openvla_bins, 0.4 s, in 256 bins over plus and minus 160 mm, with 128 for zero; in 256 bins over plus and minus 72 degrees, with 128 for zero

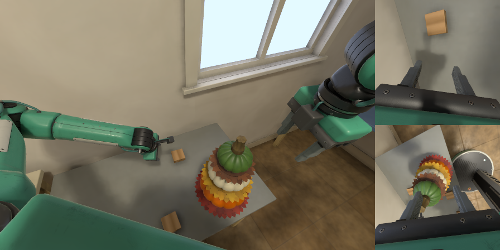R 241 41 347, -3 62 79, 19 78 -60, 62. L -145 130 729, 8 38 92, -1 92 -38, 61. Base. Camera 792, 0 -69 -72

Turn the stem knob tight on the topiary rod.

146 146 131 131 127 129 144 128 128 128 128 128 128 142 128 128 128
